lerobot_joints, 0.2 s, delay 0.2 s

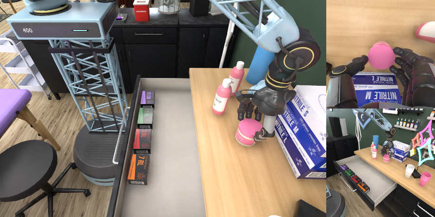R joints -53 68 21 59 -24 56 -105, 462 779 208, 1 0 -100, -100 0 -1, 74, tips 0 -46 176, 30 42 178, 0 51 178, -30 39 178. Torso joints 748. Camera 863 486 700, -70 -3 -72, -3 100 -1
{"j1.pos": -52.8, "j2.pos": 68.1, "j3.pos": 21.4, "j4.pos": 59.1, "j5.pos": -24.2, "j6.pos": 56.5, "j7.pos": -104.8, "grip.pos": 49, "thumb_x.pos": 0.0, "thumb_y.pos": -46.5, "thumb_z.pos": 175.6, "index_x.pos": 30.3, "index_y.pos": 42.1, "index_z.pos": 177.8, "middle_x.pos": 0.0, "middle_y.pos": 50.9, "middle_z.pos": 178.3, "ring_x.pos": -30.3, "ring_y.pos": 39.1, "ring_z.pos": 177.8, "t1.pos": 748.3}

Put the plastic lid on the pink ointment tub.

{"j1.pos": -52.8, "j2.pos": 68.3, "j3.pos": 21.3, "j4.pos": 58.9, "j5.pos": -24.3, "j6.pos": 56.5, "j7.pos": -104.9, "grip.pos": 53, "thumb_x.pos": 0.0, "thumb_y.pos": -50.1, "thumb_z.pos": 175.5, "index_x.pos": 30.3, "index_y.pos": 46.8, "index_z.pos": 177.8, "middle_x.pos": 0.0, "middle_y.pos": 54.9, "middle_z.pos": 178.3, "ring_x.pos": -30.3, "ring_y.pos": 43.8, "ring_z.pos": 177.8, "t1.pos": 748.2}
